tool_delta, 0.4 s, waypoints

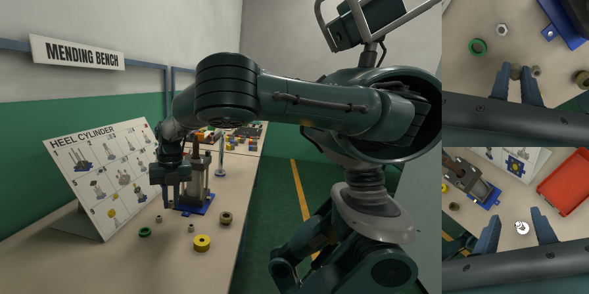R 21 114 930, -55 77 -33, -52 0 86, 46. L -127 344 537, 0 100 -1, 95 0 33, 17. Base. Camera 430, 2 30 95, 100 -5 0

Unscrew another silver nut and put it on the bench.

R500500500 L496498545500500535483 B500500500
